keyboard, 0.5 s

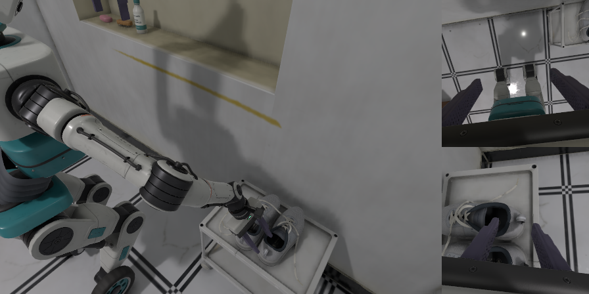R 164 836 410, 48 86 -17, -68 24 -69, 62. L -331 211 830, 0 100 0, 79 0 -61, 128. Camera 1369, 1 68 73, 100 -2 0

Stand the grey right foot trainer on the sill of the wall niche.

R> d29 f52 s11
